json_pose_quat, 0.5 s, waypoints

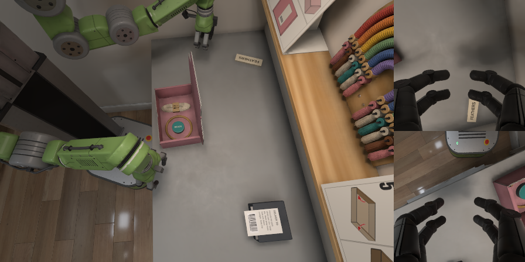R 444 -120 120, 1 0 -100, 0 100 0, 52, tips 19 -34 146, 18 34 147, -18 34 147, -18 -34 146. L 441 469 119, 0 0 -100, -1 100 0, 30, tips 19 23 130, 18 -23 130, -18 -23 130, -18 23 131. Base. Camera 629 -171 799, -13 32 -94, 95 31 -2
{"right": {"position": [0.444, -0.120, 0.120], "rotation": [0.004, 0.002, 1.000, 0.002], "gripper": 0.052, "thumb": [0.019, -0.034, 0.146], "index": [0.018, 0.034, 0.147], "middle": [-0.018, 0.034, 0.147], "ring": [-0.018, -0.034, 0.146]}, "left": {"position": [0.441, 0.469, 0.119], "rotation": [0.000, 0.003, -1.000, 0.000], "gripper": 0.030, "thumb": [0.019, 0.023, 0.130], "index": [0.018, -0.023, 0.130], "middle": [-0.018, -0.023, 0.130], "ring": [-0.018, 0.023, 0.131]}, "base": [0.000, 0.000, 0.000]}

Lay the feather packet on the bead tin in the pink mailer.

{"right": {"rotation": [0.004, 0.010, 1.000, 0.002], "gripper": 0.053, "ring": [-0.018, -0.033, 0.146]}, "left": {"gripper": 0.117, "thumb": [0.018, 0.072, 0.147], "index": [0.018, -0.070, 0.147], "middle": [-0.018, -0.070, 0.147], "ring": [-0.018, 0.070, 0.147]}}
